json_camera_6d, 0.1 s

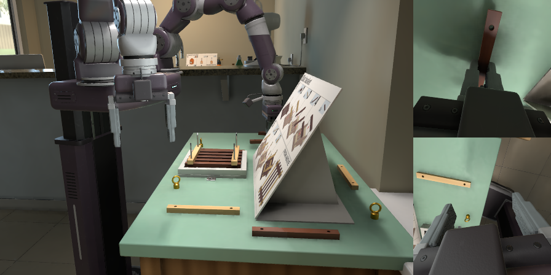R -122 -1 679, 3 97 24, -96 9 -25, 94. L 224 3 1203, 2 97 25, 3 25 -97, 15. Base. Camera 338, -2 -97 -25
{"right": {"position": [-0.122, -0.001, 0.679], "rotation": [0.261, 0.227, -0.938, -0.965, 0.092, -0.246], "gripper": 0.094}, "left": {"position": [0.224, 0.003, 1.203], "rotation": [0.999, -0.030, 0.027, 0.033, 0.251, -0.967], "gripper": 0.015}, "base": [0.000, 0.000, 0.000]}

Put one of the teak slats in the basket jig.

{"right": {"position": [-0.123, -0.001, 0.679], "rotation": [0.261, 0.226, -0.938, -0.965, 0.092, -0.246], "gripper": 0.094}, "left": {"position": [0.218, -0.034, 1.190], "rotation": [1.000, -0.025, 0.010, 0.016, 0.252, -0.968], "gripper": 0.000}, "base": [0.000, 0.000, 0.000]}
